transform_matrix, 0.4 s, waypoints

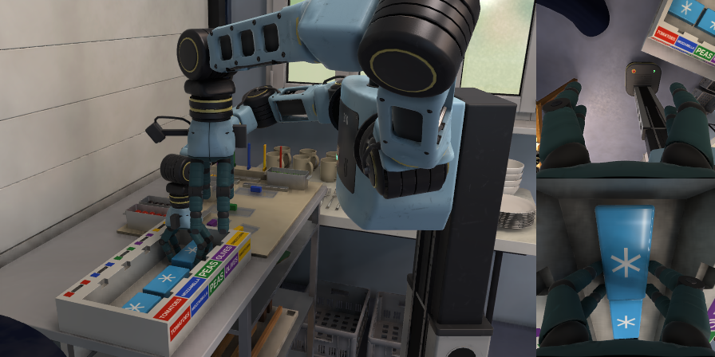R 455 -208 40, -5 1 -100, -94 34 5, 52, tips 19 -34 131, 19 35 131, -19 35 131, -19 -34 131. L 347 221 338, 0 0 -100, 0 -100 0, 112, tips 19 66 131, 19 -66 131, -19 -66 131, -19 66 131. Base. Camera 279 931 619, -2 -95 -32, -100 1 1
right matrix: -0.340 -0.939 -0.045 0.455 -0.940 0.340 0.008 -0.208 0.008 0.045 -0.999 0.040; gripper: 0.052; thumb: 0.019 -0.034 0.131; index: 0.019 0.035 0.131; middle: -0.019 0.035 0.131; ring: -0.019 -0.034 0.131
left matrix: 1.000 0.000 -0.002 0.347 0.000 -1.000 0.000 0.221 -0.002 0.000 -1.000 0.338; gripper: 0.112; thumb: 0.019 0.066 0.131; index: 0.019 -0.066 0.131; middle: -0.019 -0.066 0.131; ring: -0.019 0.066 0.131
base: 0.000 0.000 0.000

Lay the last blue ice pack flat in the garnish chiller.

right matrix: -0.348 -0.936 -0.046 0.456 -0.937 0.348 0.008 -0.209 0.008 0.046 -0.999 0.034; gripper: 0.037; thumb: 0.019 -0.022 0.128; index: 0.019 0.015 0.127; middle: -0.019 0.015 0.127; ring: -0.019 -0.013 0.127
left matrix: 1.000 0.000 -0.003 0.347 0.000 -1.000 -0.001 0.221 -0.003 0.001 -1.000 0.338
